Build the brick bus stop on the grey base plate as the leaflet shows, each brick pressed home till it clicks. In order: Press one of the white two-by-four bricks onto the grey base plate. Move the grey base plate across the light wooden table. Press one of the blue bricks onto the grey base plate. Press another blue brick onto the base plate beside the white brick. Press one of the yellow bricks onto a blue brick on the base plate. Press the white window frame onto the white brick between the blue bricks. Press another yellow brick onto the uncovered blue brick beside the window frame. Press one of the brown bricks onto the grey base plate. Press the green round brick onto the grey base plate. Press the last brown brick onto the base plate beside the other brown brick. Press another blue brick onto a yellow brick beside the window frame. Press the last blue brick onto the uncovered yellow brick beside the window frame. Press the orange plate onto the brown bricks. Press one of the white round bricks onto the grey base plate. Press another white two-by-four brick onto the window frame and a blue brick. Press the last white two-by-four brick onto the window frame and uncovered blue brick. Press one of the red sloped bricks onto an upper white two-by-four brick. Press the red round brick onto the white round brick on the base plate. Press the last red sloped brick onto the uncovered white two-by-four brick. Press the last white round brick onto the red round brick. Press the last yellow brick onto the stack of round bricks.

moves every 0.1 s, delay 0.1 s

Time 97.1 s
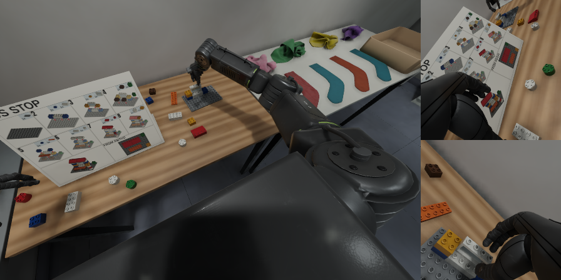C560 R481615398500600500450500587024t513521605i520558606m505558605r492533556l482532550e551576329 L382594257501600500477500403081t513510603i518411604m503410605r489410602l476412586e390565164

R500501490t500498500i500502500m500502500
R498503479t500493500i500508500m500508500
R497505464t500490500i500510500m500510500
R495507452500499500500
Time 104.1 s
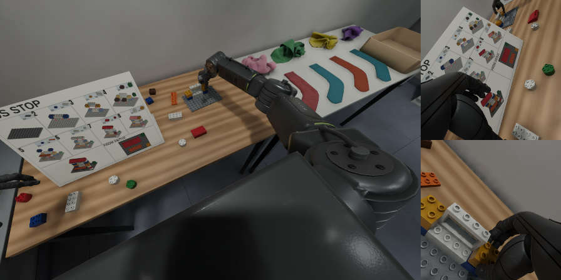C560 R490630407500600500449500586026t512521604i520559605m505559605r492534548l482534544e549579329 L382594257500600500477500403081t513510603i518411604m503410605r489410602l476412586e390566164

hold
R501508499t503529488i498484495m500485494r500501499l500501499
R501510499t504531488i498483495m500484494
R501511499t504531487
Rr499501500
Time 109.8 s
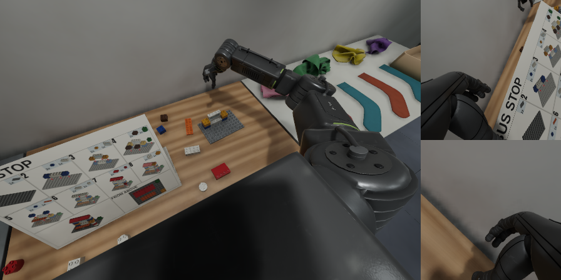C560 R498613391500600500449500586044t512511604i520567605m505568605r491534556l482533550e570574326 L378562260500600500486500401081t513510603i518411604m503410605r489410602l476412586e383553173

hold
hold
R495500495500496500500
R487502491500492500500
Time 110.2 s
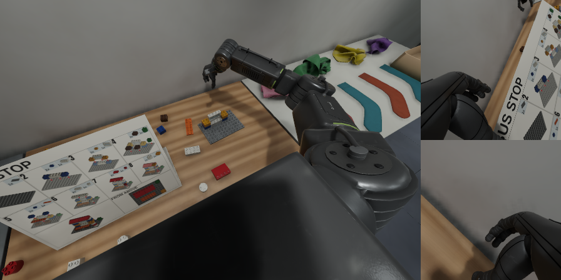C560 R498613391500600500449500586044t512511604i520567605m505568605r491534556l482533550e570574326 L378563260500600500486500401081t513510603i518411604m503410605r489410602l476412586e383553172

R477504486500486500500
R469505481500481500500
R463505478500478500500
R461506476500476501500
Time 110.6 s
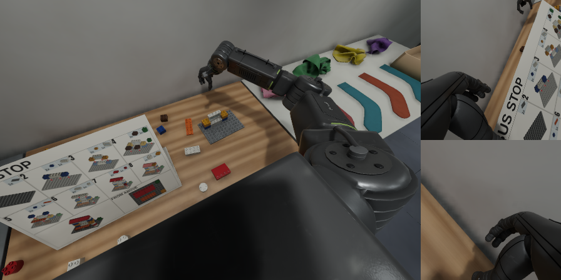C560 R492614388500600500439500579044t512511604i520567605m505568605r491534556l482533550e568575326 L378563260500600500486500401081t513510603i518411604m503410605r489410602l476412586e383553173

R459506475500475501500
R458506474500474501500
R458506474500474500500
R458506474500474500500
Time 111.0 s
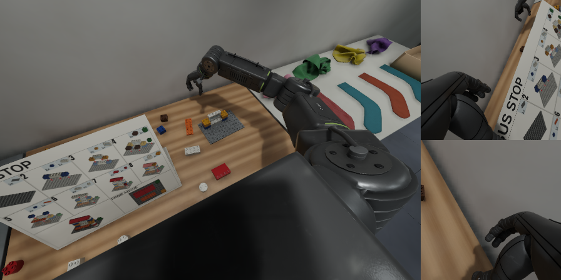C560 R479617380500600500420500560044t512511604i520567605m505568605r491534556l482533550e562577327 L378563260500600500486500401081t513510603i518411604m503410605r489410602l476412586e383553173

R458507474500474500500
R458506474500474501500
R458506474500474501500e465502502
R458506474500474501500e463501501
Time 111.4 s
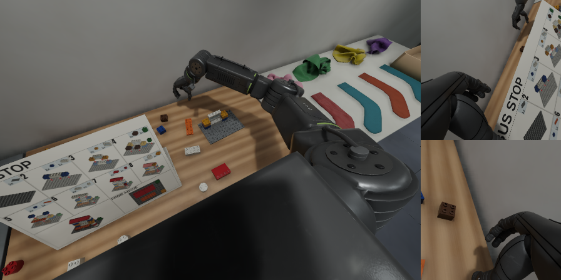C560 R467619373501600500408501538044t512511604i520567605m505568605r491534556l482533550e552579328 L378563260500600500486500401081t513510603i518411604m503410605r489410602l476412586e383553173

R459506474500474501500
R459508474500474500500
R461509476500475500500
R465512478501477500500
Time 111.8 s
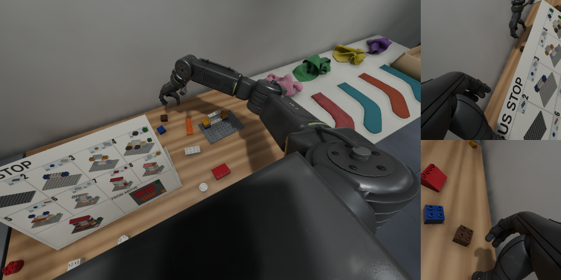C560 R452621364500600500400500507044t512511604i520567605m505568605r491534556l482533550e540579329 L378563260500600500486500401081t513510603i518411604m503410605r489410602l476412586e383553173

R474515483501482501500
R484517489500488501500
R492513494
R497507497500497500500 L502499500
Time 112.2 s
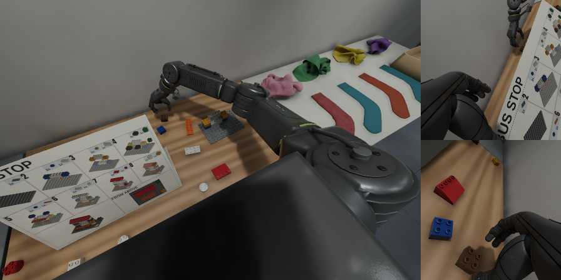C560 R443626358500600500401500485044t512511604i520567605m505568605r491534556l482533550e529580326 L378563260500600500486500401081t513510603i518411604m503410605r489410602l476412586e383553173

hold
hold
hold
R501509500
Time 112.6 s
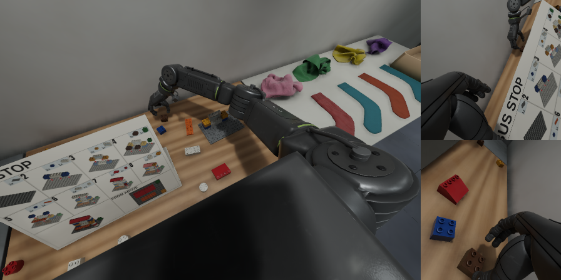C560 R442628358500600500402500483044t512511604i520567605m505568605r491534556l482533550e527581326 L378563260500600500486500401081t513510603i518411604m503410605r489410602l476412586e383553173

R501519500
R501525500
R501526500
R501518499
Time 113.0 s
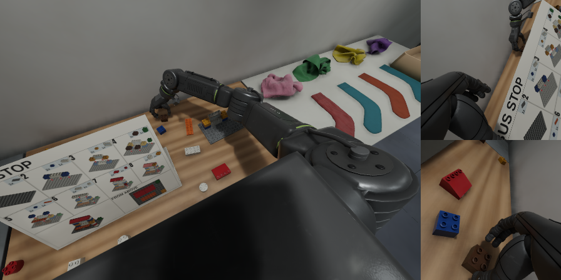C560 R441633358500600500402500483044t512511604i520567605m505568605r491534556l482533550e526583325 L378563260500600500486500401081t513510603i518411604m503410605r489410602l476412586e383553173

R501510499
hold
hold
hold
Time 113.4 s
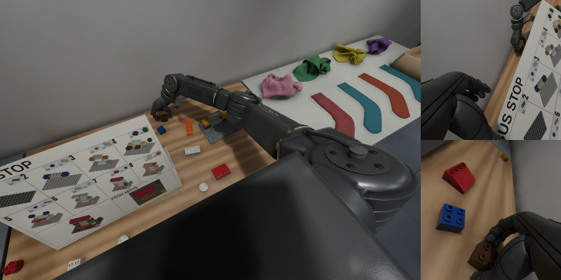C560 R441637358500600500402500483044t512511604i520567605m505568605r491534556l482533550e525584323 L378563260500600500486500401081t513510603i518411604m503410605r489410602l476412586e383553173

hold
Rt500506500i500494500m500495500
Rt500511500i500489500m500489500
Rt500512500i500488500m500489500
Rt500505500i500498500m500495500
Rt501506499i500498499m500499499r500500499
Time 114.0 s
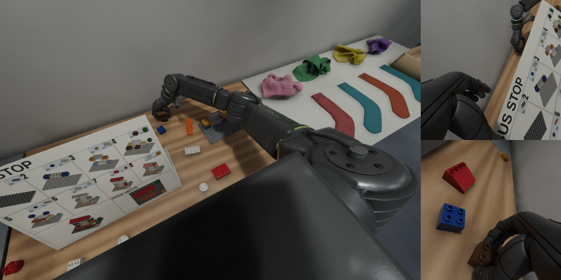C560 R441637358500600500402500483028t512518605i520559605m505559605r491534556l482533550e525584323 L378563260500600500486500401081t513510603i518411604m503410605r489410602l476412586e383553173

Rt502516496i499494498m500495498r500500497l501500498
Rt503524492i498488497m500490496
hold
R503494499t502523492i499486496m499487495r500500498l501500498
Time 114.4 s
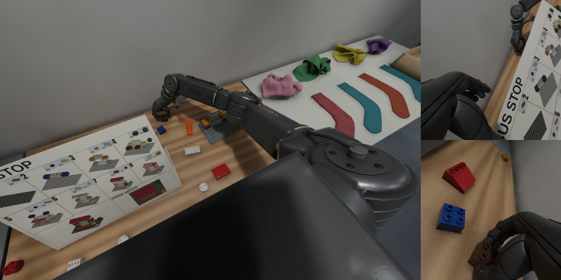C560 R441637358500600500402500483026t513520604i520559605m505560605r491534553l482533548e525584323 L378563260500600500486500401081t513510603i518411604m503410605r489410602l476412586e383553173

R507486497i499485496r500500498
R517479494500499501500r500500498l500500498
R531476488500496501500m500488496r500500498l500500498e541497510
R546477483500494500500
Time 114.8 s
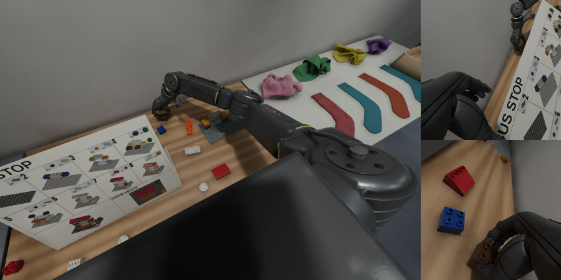C560 R443634357500600500402500482026t513520604i520559605m505559605r492533551l483533546e528584324 L378563260500600500486500401081t513510603i518411604m503410605r489410602l476412586e383553173

R557480479500492500500t502524492i498487496r500500498l500501498
R563482476499491500500
R565483475499490500500
R566484475499490500500r500501499l500501499
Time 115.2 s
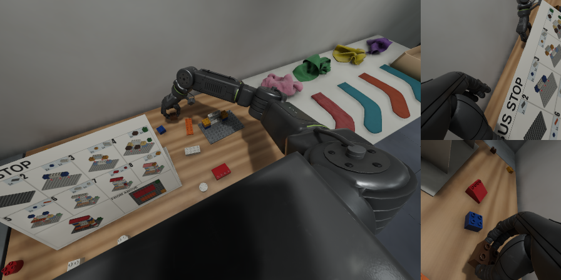C560 R458627352499600501403500476026t513520604i519559605m505559605r492533549l482534544e547583327 L378562260500600500486500401081t513510603i518411604m503410605r489410602l476412586e383553173

R566484475499490499500
R566484475499490499500
R566485475499490499500
R566488475499490500500i499487497r500501499
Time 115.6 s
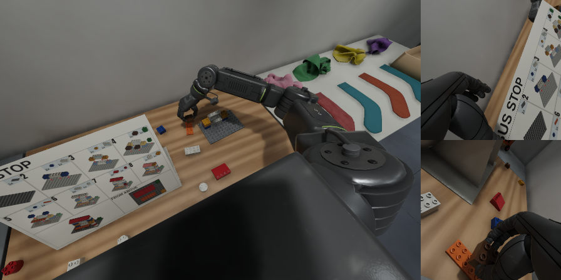C560 R478622344499600501406500466026t513520604i519559605m505559605r492534548l482535543e567581324 L378562260500600500486500401081t513510603i518411604m503410605r489410602l476412586e383553173

R566493475499490500500e556479478
R558506478499491500500
R545523483499491499500
R529534489499493499500
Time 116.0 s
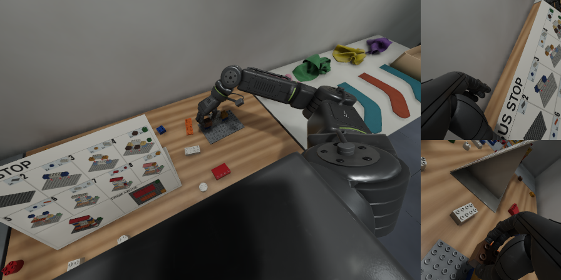C560 R496620338499600501410500457026t513520604i520559605m505559605r492535547l482535543e585576317 L378562260500600500486500401081t513510603i518411604m503410605r489410602l476412586e383553173

R516536494499495499500
R507528497
R503517498500498500500
hold
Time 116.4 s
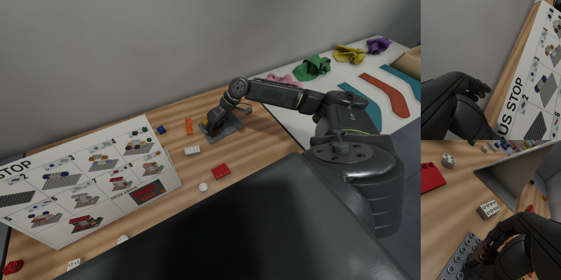C560 R505630335500600500413500451026t513520604i520559605m505559605r492535547l482535543e589577314 L377563260500600500486500401081t513510603i518411604m503410605r489410602l476412586e383553173

hold
hold
hold
R500502500499500500500
R501504501498500500500t501524492r499501499
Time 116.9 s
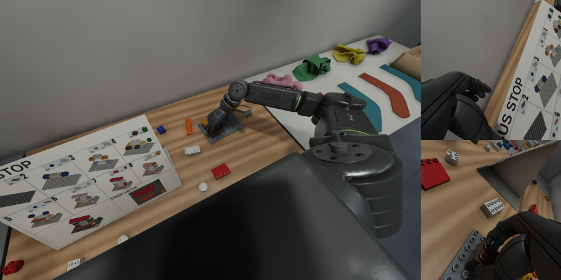C560 R505632334500600500414500450026t513520604i520559605m505559605r492535547l482535543e589578314 L378563260500600500486500401081t513510603i518411604m503410605r489410602l476412586e383553173

R501505501
R501505500
R501504500
R501503499
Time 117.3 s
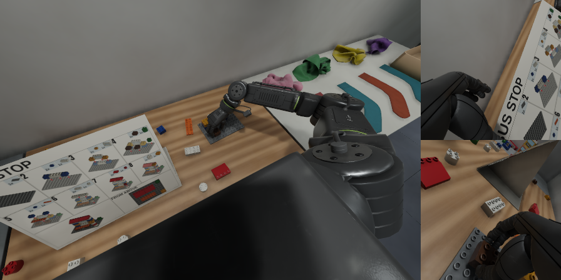C560 R506634335500600498414499450026t512520604i520558605m505559605r491536547l482535543e588579314 L378563260500600500486500401081t513510603i518411604m503410605r489410602l476412586e383553173

R501504499
R500506499
hold
hold
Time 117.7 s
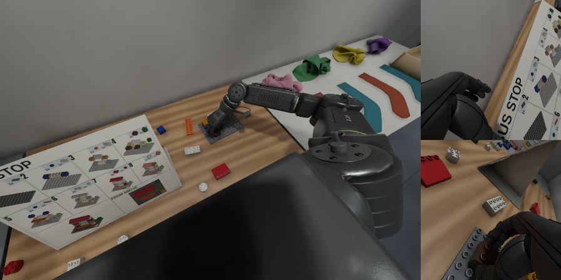C560 R506635335500600498414499450026t512520604i520559605m505559605r491536547l482535543e588579314 L378563260500600500486500401081t513510603i518411604m503410605r489410602l476412586e383553173

hold
hold
R501507500t503530489i498484495m500485495
R501509500t503531487i498483494m500485494
R501509499t503532487
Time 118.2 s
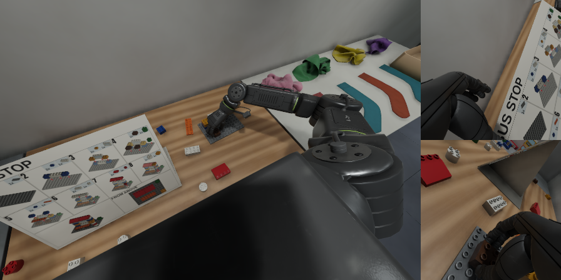C560 R505635335500600498414499450026t512520604i520558605m505559605r491536547l482535543e587580314 L377563261500600500486500401081t513510603i518411604m503410605r489410602l476412586e383553173

Rm499485494
R501506499500499500500
hold
hold
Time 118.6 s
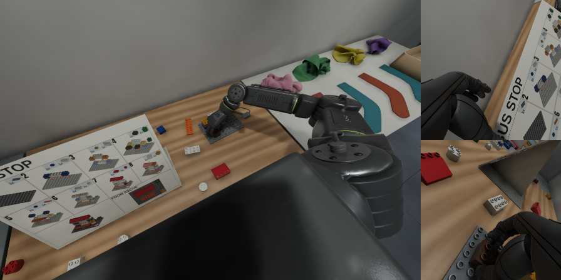C560 R505636335499600499414499450025t512520604i519558605m505558604r491536547l482535543e587580314 L377563261500600500486500401081t513510603i518411604m503410605r489410602l476412586e383553173

hold
R501502500t503525492i499488497m499489497
R501500500t501509498i500496499m500496499
Rt500499500i500501500m500501500
R501500499t500499500i500501500
Rt500499500i500501500m500501500
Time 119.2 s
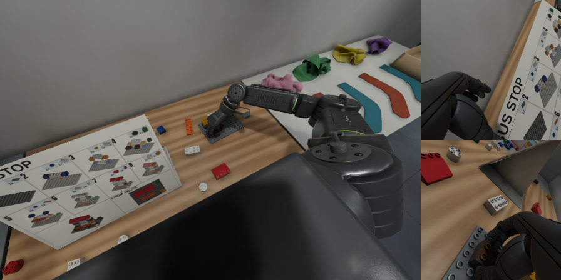C560 R505636335500600498414499449029t512518604i520559605m505559604r491536547l482535543e587580314 L377563261500600500486500401081t513510603i518411604m503410605r489410602l476412586e383553173

R501497499t500498500i500502500m500502500
R500489498t500494500i500506500m500506500r500499501l500500501
R499478495t500492499i500508500m500508500r501498503l500499503
R497467484500497500500t501495500i500505500m500505501r500499505
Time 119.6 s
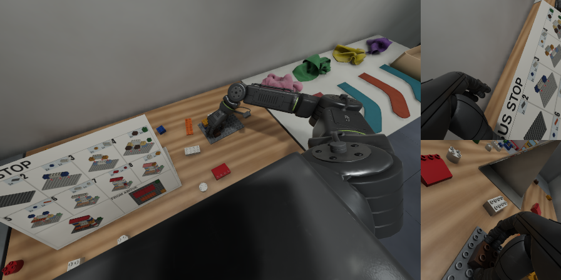C560 R505635335500600498414499449037t512514604i520563605m505564604r491535547l482535543e588580314 L378562260500600500486500401081t513510603i518411604m503410605r489410602l476412586e383553173

R493462471500495500500l501499504
R487465456500492500500t501501500r500500502l500500503
R481473445500491500500t500501500r500500502
R475483439500490501500e489503507
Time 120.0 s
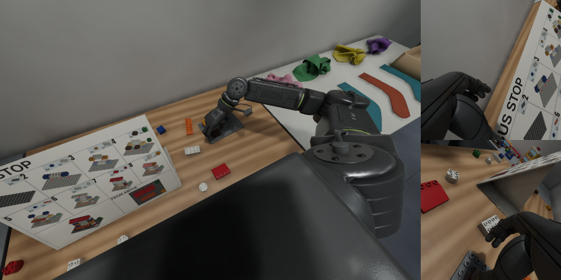C560 R503624325500600499417499444044t513511604i520567605m505567605r491534552l482534548e589576314 L378563260500600500486500401081t513510603i518411604m503410605r489410602l476412586e383553173

R470491436500490501500r500500502l500500501
R467495436499490501500i500501500
R465498436499491500500r500500502l501500501
R464499436500491500500
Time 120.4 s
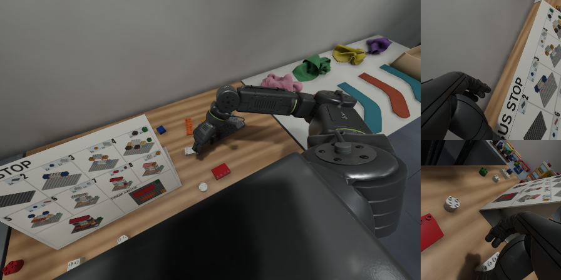C560 R493621306500600499423499436043t513511604i520567605m505567605r491534554l481534549e584579317 L377563260500600500486500401081t513510603i518411604m503410605r489410602l476412586e383553173

R464499436500490501500
R463498436500490501500l500499500e444522512
R464499436500490501500e439516512
R464499436500490501500l500499501e434514509
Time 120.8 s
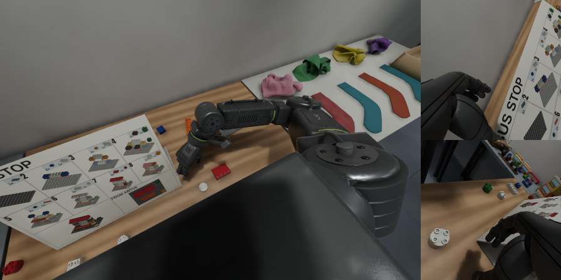C560 R481620286500600499431500428044t513511604i520568605m505567605r491534555l482533549e569587320 L378562260500600500486500401081t513510603i518411604m503410605r489410602l476412586e383553173

R464499436500490501500e430508508
R464499437500490501500e426508502
R464499437500491501500e423502499
R464500437500491500500e422499493
